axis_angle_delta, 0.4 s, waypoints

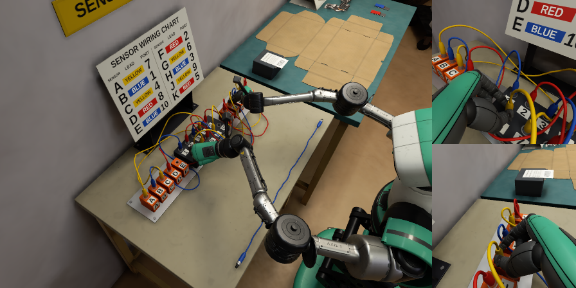R 792 -134 940, 68 5 -73, 5 -100 -2, 1, tips 16 35 124, 17 57 125, 6 45 63, -10 43 55, -22 42 51. L 776 148 921, 57 -35 -74, -57 -82 -5, 0, tips 17 -38 123, 16 -58 126, 6 -45 62, -10 -43 55, -22 -42 51. Base. Camera 346 692 1805, 33 -53 -78, -84 -55 2

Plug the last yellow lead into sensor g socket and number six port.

right position: 0.4 0.1 -1.5; rotation: 0.24 0.97 -0.06 0.6; gripper: 0.0; thumb: 0.3 3.1 -1.4; index: 0.5 -3.0 -1.6; middle: 0.0 0.0 0.0; ring: 0.0 0.0 0.0; little: 0.1 0.0 0.1
left position: 0.2 -0.2 -1.7; rotation: 0.10 0.99 -0.06 1.1; thumb: 0.0 -2.8 -1.3; index: 0.6 3.1 -1.6; middle: 0.0 0.1 0.1; ring: 0.0 0.0 0.0; little: 0.0 0.0 0.0
base: 0.0 0.0 0.0
